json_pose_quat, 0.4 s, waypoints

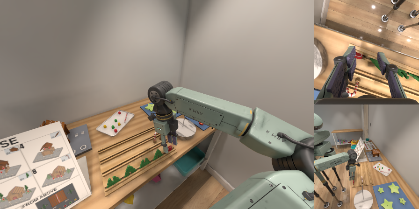R 492 -207 956, -18 -10 -98, -49 87 0, 44. Base. Head -24 33. Camera 237 -37 1367, 76 -34 -55, -41 -91 0
{"arm": {"position": [0.492, -0.207, 0.956], "rotation": [0.098, 0.251, -0.963, 0.026], "gripper": 0.044}, "base": [0.000, 0.000, 0.000], "head": [-0.418, 0.584]}

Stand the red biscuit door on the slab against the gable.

{"arm": {"rotation": [0.099, 0.251, -0.963, 0.027]}, "base": [0.061, 0.053, -0.148]}
